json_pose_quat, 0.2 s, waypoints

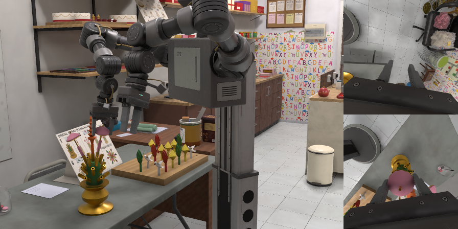R 463 -150 375, 10 -14 -99, 99 -3 10, 62. L 534 345 495, 28 16 -95, 81 50 32, 41. Base. Camera 972 1468 769, -45 -87 -19, -89 46 -2
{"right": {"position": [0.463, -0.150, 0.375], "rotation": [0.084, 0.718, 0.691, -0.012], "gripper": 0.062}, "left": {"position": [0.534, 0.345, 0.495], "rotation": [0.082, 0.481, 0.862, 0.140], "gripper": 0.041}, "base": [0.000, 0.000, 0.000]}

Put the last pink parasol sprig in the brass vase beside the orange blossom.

{"right": {"position": [0.464, -0.152, 0.370], "rotation": [0.078, 0.721, 0.688, -0.015], "gripper": 0.052}, "left": {"position": [0.534, 0.344, 0.496]}}
